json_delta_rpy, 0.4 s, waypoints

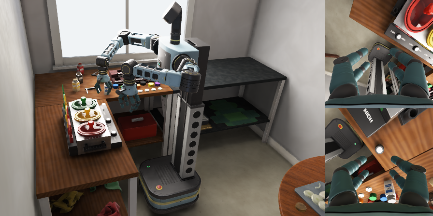R 450 -248 116, -1 0 -100, 84 -55 -1, 51, tips 19 -34 131, 19 33 131, -19 34 131, -19 -33 131. L 419 282 278, 0 0 -100, 50 -87 1, 45, tips 18 31 131, 19 -31 131, -19 -30 131, -19 30 131. Base. Camera 775 1530 1013, -35 -80 -49, -93 37 6

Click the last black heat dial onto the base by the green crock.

{"right": {"position": {"x": -0.2, "y": -8.3, "z": -27.5}, "rotation": {"roll": -0.2, "pitch": -0.4, "yaw": 3.0}, "thumb": {"thumb_x": 0.0, "thumb_y": -0.2, "thumb_z": 0.0}, "index": {"index_x": 0.0, "index_y": 0.4, "index_z": 0.0}, "middle": {"middle_x": 0.0, "middle_y": 0.2, "middle_z": 0.0}, "ring": {"ring_x": 0.0, "ring_y": -1.0, "ring_z": -0.1}}, "left": {"position": {"x": 0.3, "y": 0.6, "z": -0.3}, "thumb": {"thumb_x": 0.0, "thumb_y": 0.9, "thumb_z": 0.3}, "index": {"index_x": 0.0, "index_y": -0.1, "index_z": -0.1}, "middle": {"middle_x": 0.0, "middle_y": 0.3, "middle_z": 0.2}, "ring": {"ring_x": 0.0, "ring_y": 0.3, "ring_z": 0.0}}}
